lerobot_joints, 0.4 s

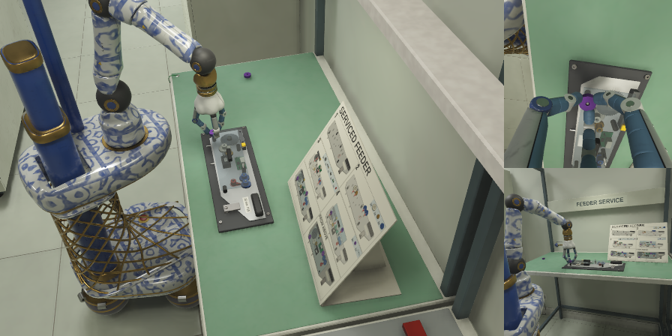R joints 31 4 -28 118 3 59 -15, 256 -296 50, 1 1 -100, 71 -70 0, 18, tips 0 -18 145, 14 9 145, -14 10 145. Torso joints 406. Base. Camera -319 -1511 1093, 37 64 -67, 83 -55 -7
{"j1.pos": 30.7, "j2.pos": 4.4, "j3.pos": -27.5, "j4.pos": 117.5, "j5.pos": 3.1, "j6.pos": 58.7, "j7.pos": -14.9, "grip.pos": 13, "thumb_x.pos": 0.0, "thumb_y.pos": -17.6, "thumb_z.pos": 144.6, "index_x.pos": 13.9, "index_y.pos": 9.1, "index_z.pos": 144.6, "middle_x.pos": -14.0, "middle_y.pos": 10.3, "middle_z.pos": 145.2, "t1.pos": 405.8, "forward.pos": 0.0, "left.pos": 0.0, "turn_left.pos": 0.0}

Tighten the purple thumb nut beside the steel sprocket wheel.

{"j1.pos": 29.1, "j2.pos": 4.4, "j3.pos": -29.2, "j4.pos": 117.4, "j5.pos": 3.2, "j6.pos": 59.2, "j7.pos": 17.3, "grip.pos": 12, "thumb_x.pos": 0.0, "thumb_y.pos": 8.9, "thumb_z.pos": 127.9, "index_x.pos": -17.8, "index_y.pos": -10.2, "index_z.pos": 117.7, "middle_x.pos": 17.4, "middle_y.pos": -10.9, "middle_z.pos": 117.5, "t1.pos": 406.0, "forward.pos": 0.0, "left.pos": 0.1, "turn_left.pos": 0.0}
